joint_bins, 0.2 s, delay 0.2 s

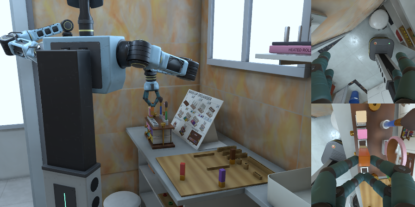R joints 68 37 -77 101 -109 94 -58, 464 -129 230, 1 -3 -100, 50 -86 4, 14, tips 18 -13 130, 19 17 131, -19 7 130, -19 -4 130. L joints 148 82 -122 122 110 -107 131, 354 336 450, 0 0 -100, 0 -100 0, 112, tips 19 66 131, 19 -66 131, -19 -66 131, -19 66 131. Torso joints 859. Base. Camera -952 -696 568, 91 35 -21, 36 -93 -1

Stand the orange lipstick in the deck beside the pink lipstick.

128 128 128 127 129 128 126 0 128 128 128 128 127 128 128 128 128 128 128 128 128 128 128 128 128 128 128 255 128 128 128 128 128 128 128 128 128 128 128 128 128 128 128 128
